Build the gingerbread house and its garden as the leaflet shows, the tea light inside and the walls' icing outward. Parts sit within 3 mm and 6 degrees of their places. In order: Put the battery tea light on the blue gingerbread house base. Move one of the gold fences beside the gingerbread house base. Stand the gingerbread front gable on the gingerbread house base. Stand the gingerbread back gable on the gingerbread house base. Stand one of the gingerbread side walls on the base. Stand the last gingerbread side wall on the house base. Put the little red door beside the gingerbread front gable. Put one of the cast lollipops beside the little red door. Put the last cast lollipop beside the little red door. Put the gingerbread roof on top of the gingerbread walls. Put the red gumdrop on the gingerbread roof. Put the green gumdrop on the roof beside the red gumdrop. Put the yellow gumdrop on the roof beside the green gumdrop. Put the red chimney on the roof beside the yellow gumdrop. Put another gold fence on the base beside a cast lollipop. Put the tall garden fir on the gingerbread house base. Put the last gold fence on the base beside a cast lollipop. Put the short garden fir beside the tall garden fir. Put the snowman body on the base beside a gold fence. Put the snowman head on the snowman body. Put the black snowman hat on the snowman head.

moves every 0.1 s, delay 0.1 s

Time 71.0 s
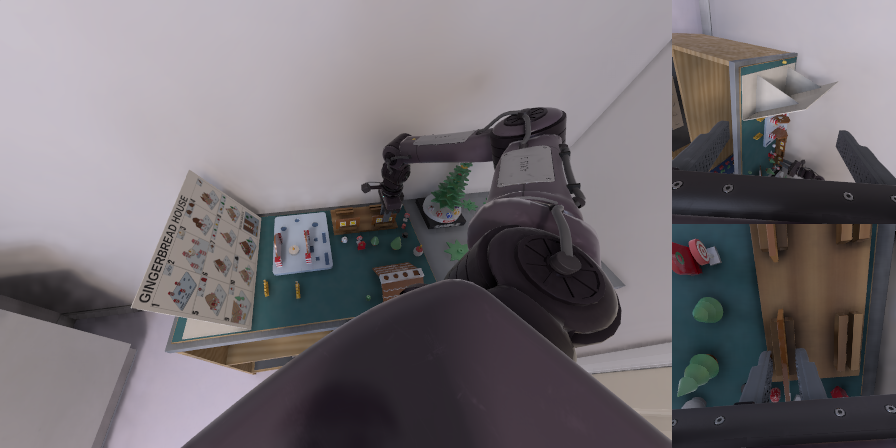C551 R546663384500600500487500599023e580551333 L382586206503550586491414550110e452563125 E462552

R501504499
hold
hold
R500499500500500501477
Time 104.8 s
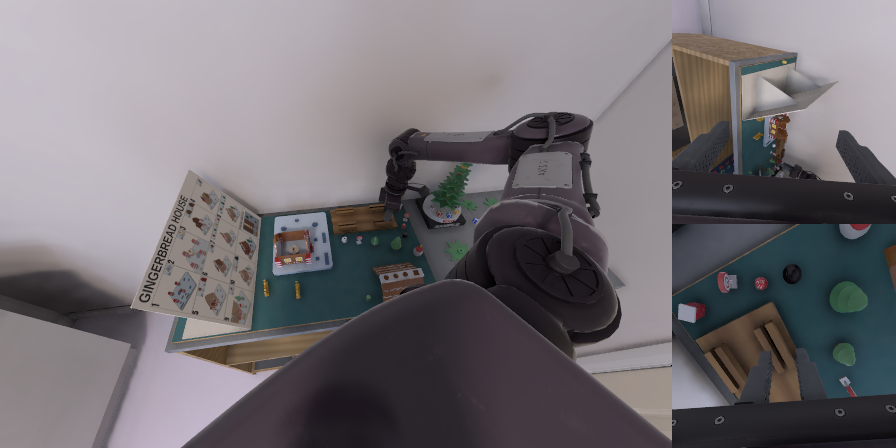C551 R550657382499600500476499403024e587551328 L382586206503550587491414550110e452563125 E462552

R541506515501506499500e501500500
R530504510501504500500e500499501
R518501506500503500500
R509500502500502500500
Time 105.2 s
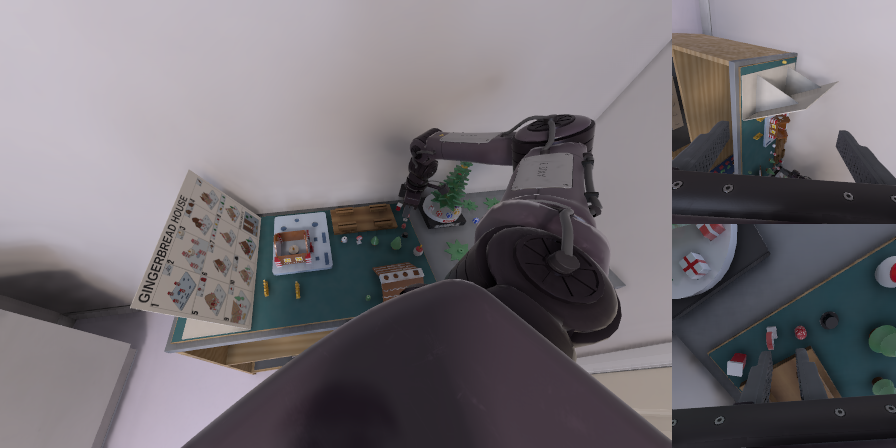C551 R568659388500600500467500406024e587551328 L382586206503550586491414550110e452563125 E462552

hold
R500499499
hold
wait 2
R499499498
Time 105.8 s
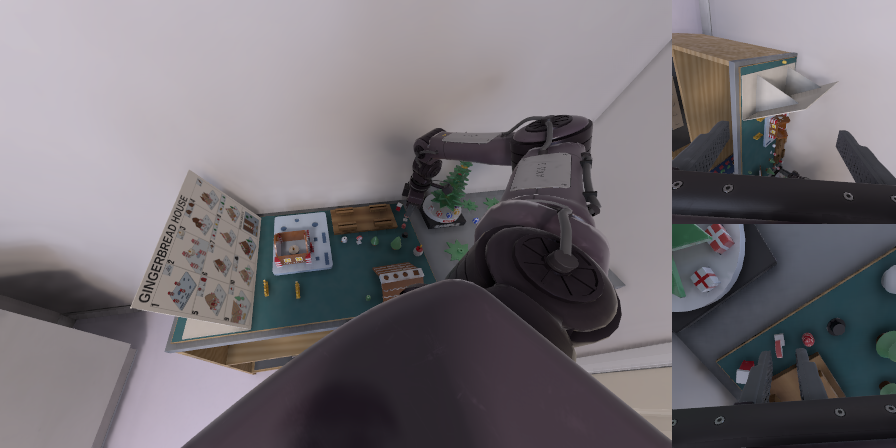C551 R570660389500600500466500406024e587551328 L382586206503550586491414550110e452563125 E462552

hold
hold
R500499499500500500494
R501499501500498500500
R501500502500496500500
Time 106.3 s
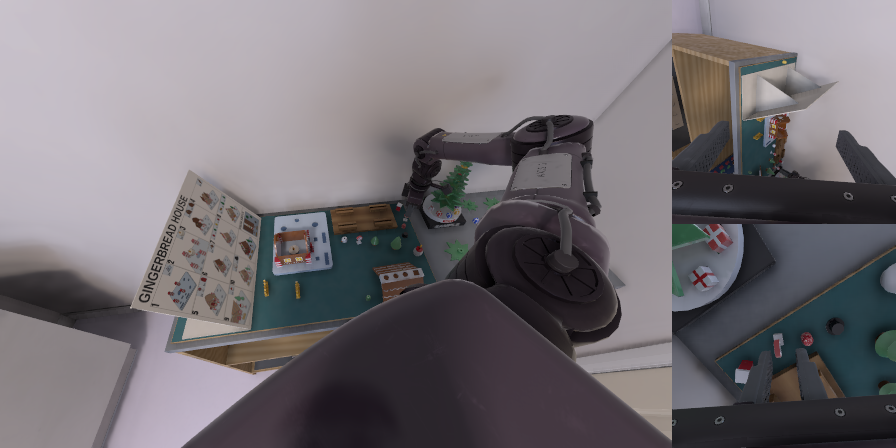C551 R570660389500600500466500406024e587551328 L382586206503550586491414550110e452563125 E462552

R501503502500496500500
R501507502501497500500
R501512501
R501516500
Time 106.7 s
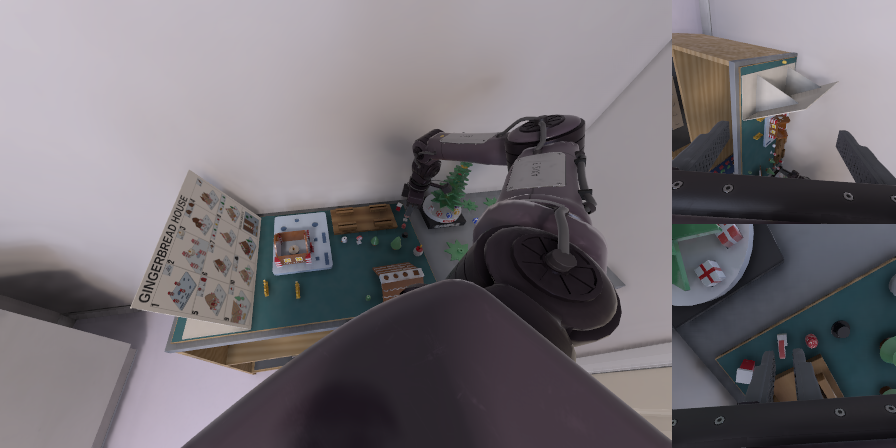C551 R570662390500600500471500404018e585552329 L382586206503550586491414550110e452563125 E462552

R500512499500500500500
R500507499
R500503499
hold
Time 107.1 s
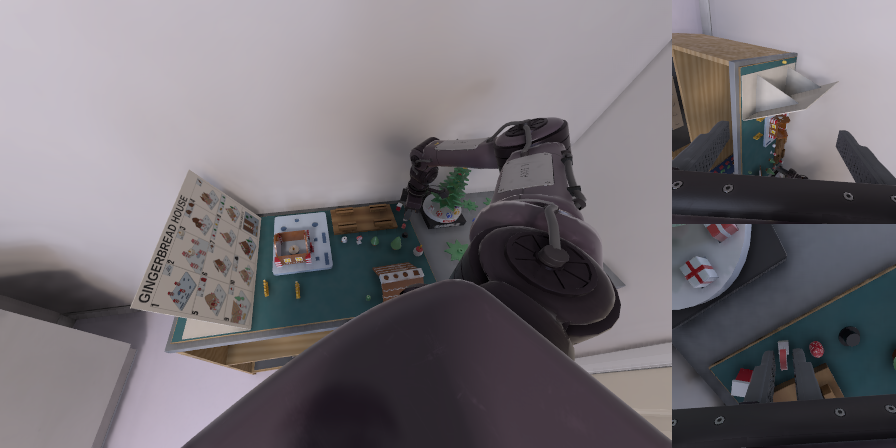C551 R570667390500600500471500404018e583554330 L382586206503550586491414550110e452563125 E462552

hold
R500499499500500500482
hold
hold
hold
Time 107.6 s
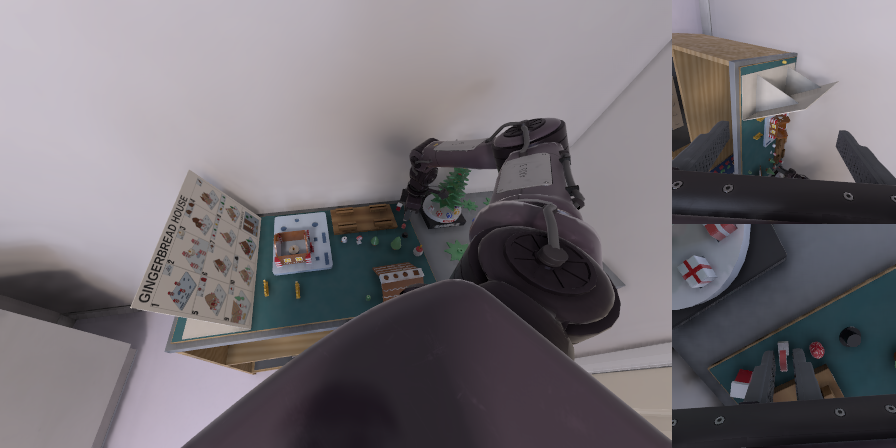C551 R570667390500600500471500404006e583554331 L382586206503550586491414550110e452563125 E462552

hold
hold
hold
hold
R500491499
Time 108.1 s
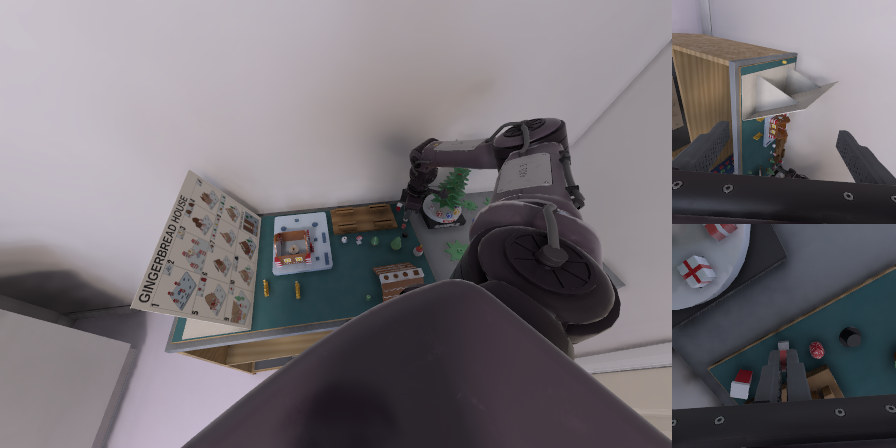C551 R570667390500600500471500404005e583554331 L382586206503550586491414550110e452563125 E462552

R499482498500499500500
R494473496500496500500
R487469492500491500500
R475473485500483500500
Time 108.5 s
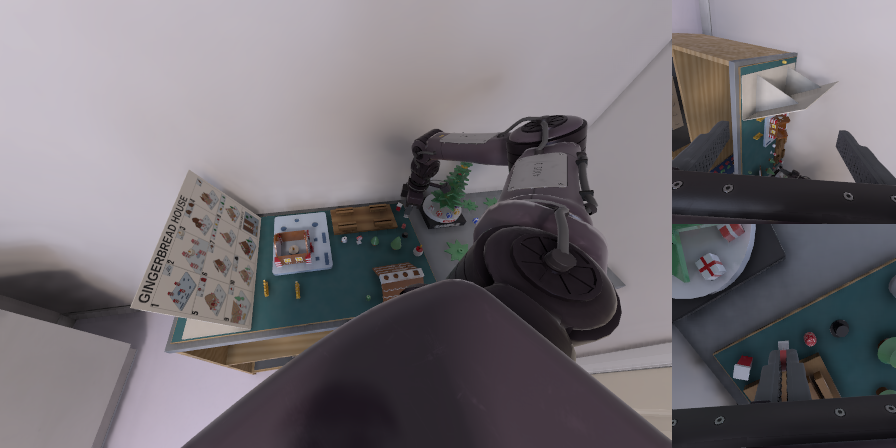C551 R567657389500600500478500402005e588551327 L382586206503550586491414550110e452563125 E462552

R464482479500476500500
R457488477500472500500
R455492476499470500500
R454494475500469500500
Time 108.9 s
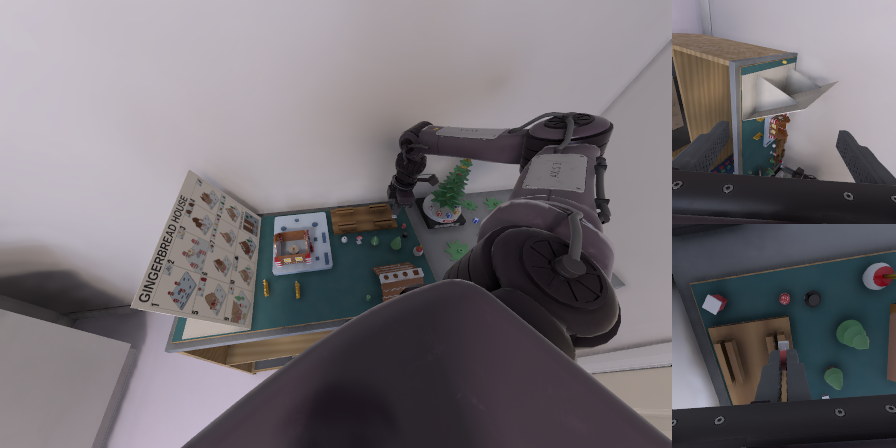C551 R549651380500600500519500402005e589549327 L382586206503550586491414550110e452563125 E462552

R454494475500469500500
R455494475500469500500e486496511
R455495475500470500500e482494512
R455497475500470500500e478495513
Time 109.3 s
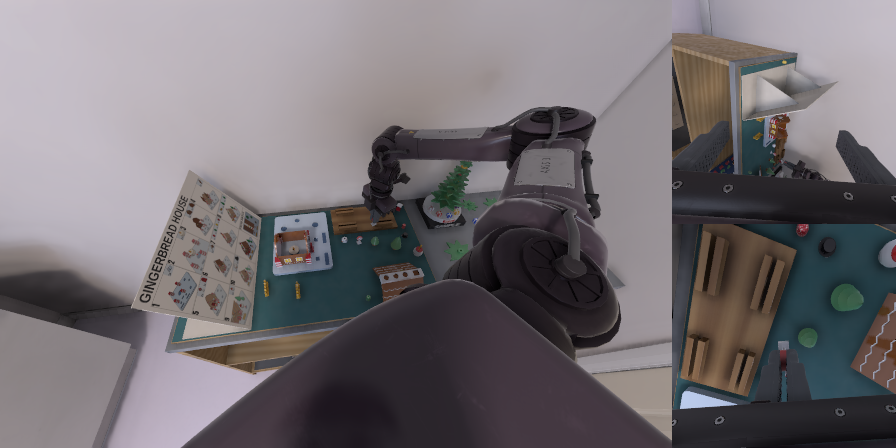C551 R529650369500600501563500422005e583548331 L382587206503550586491414550110e452564125 E462552

R455499475499469500500e475497515
R455501475499469500500e470497516
R455503475500470500500e468498515
R455504475500470501500e464498514
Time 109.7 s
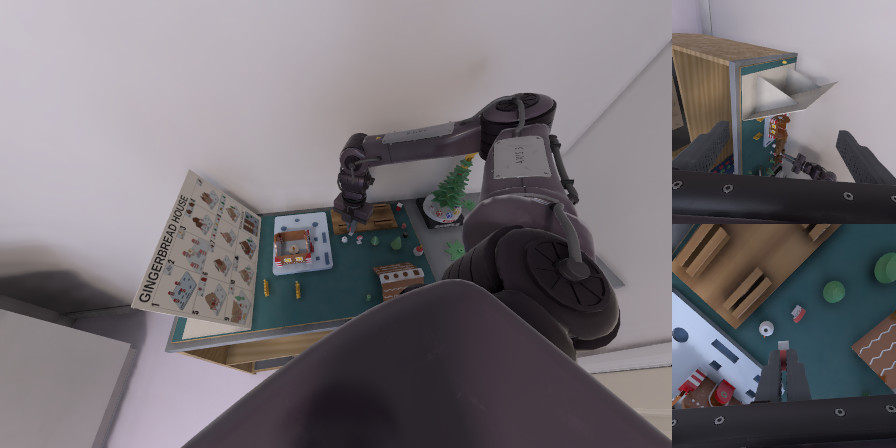C551 R508649358501600500592499460005e571546338 L382586206503550586491414550110e452563125 E462552

R456504475500470501500
R457506476500471501500
R462509479500474500500
R473514485500481500500
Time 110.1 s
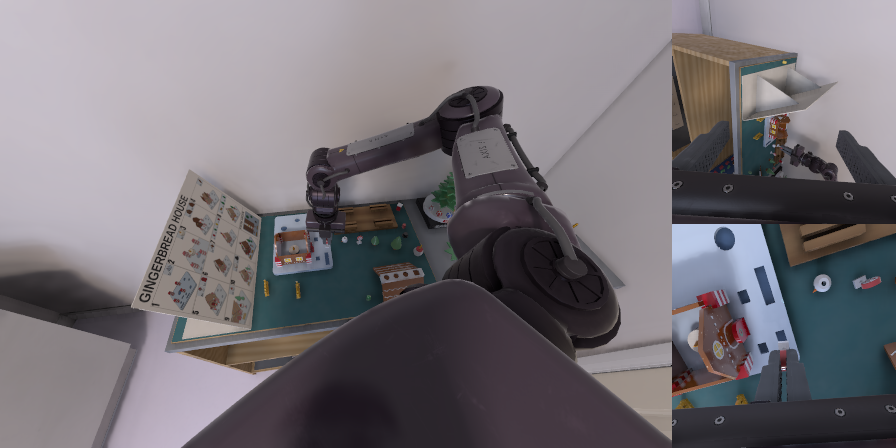C551 R491652349500600500600500498005e558546342 L382586206503550586490414550110e453563125 E462552

R484518491500489501500
R494517496500495501500
R500512499
R502506500
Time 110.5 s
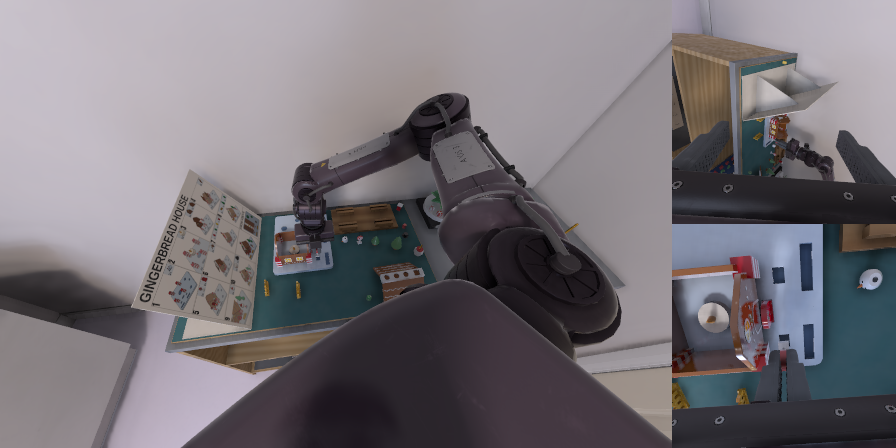C551 R485660345500600500599500514005e548550343 L382586206503550587490414550110e453563125 E462552

hold
R501500500
hold
R501500499
